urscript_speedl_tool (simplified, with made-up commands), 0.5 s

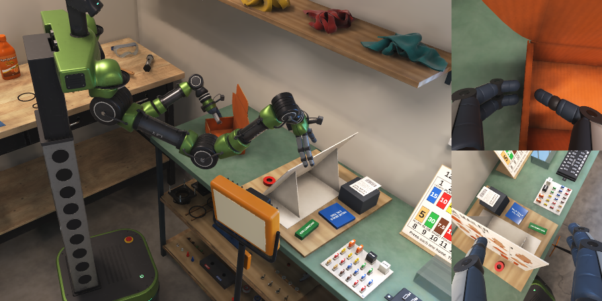R 348 961 1336, 45 88 -13, -28 0 -96, 126, tips 0 -75 146, 12 74 147, -12 74 147. L 32 1266 1977, 49 86 12, 23 0 -97, 21, tips 0 20 129, 12 -18 130, -12 -18 130. Base. Camera 1315, 3 59 81, 100 -5 0

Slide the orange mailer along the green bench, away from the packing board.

right: speedl(in_tool([0.000, 0.000, 0.000, 0.00, 0.00, 0.00]), a=5)
right: rq_move(0)
right: set_thumb([0.000, 0.000, 0.000])
right: set_index([0.000, 0.000, 0.000])
right: set_middle([0.000, 0.000, 0.000])
left: speedl(in_tool([0.000, -0.001, 0.001, 0.00, 0.00, 0.00]), a=5)
left: rq_move(241)
left: set_thumb([0.000, -0.016, -0.001])
left: set_index([0.000, 0.018, 0.000])
left: set_middle([0.000, 0.015, 0.000])
set_base([0.000, 0.000, 0.000])
